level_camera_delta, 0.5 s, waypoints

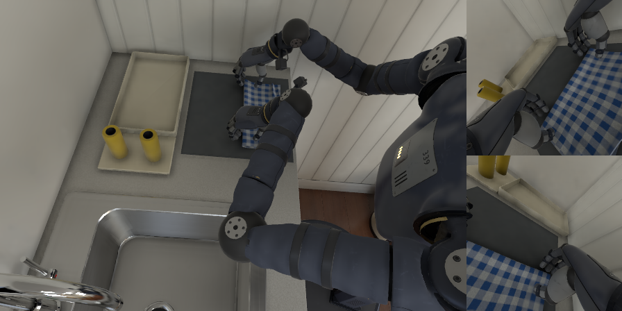R 101 709 716, 2 100 -1, -97 2 23, 33, tips 15 23 125, 21 71 126, 4 71 125, -13 71 122, -28 74 110. L 92 709 516, 2 100 -1, 89 -2 -46, 33, tips 15 -23 125, 21 -71 126, 4 -71 125, -12 -71 122, -27 -73 109. Base. Camera 742, 6 85 53, 100 -7 0

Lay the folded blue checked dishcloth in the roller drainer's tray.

R501518500500499500505t500497500i500502500m500502500r500502500l500502500 L500518502500501499505t500503500i500498500m500498500r500498500l500498500 B500500500
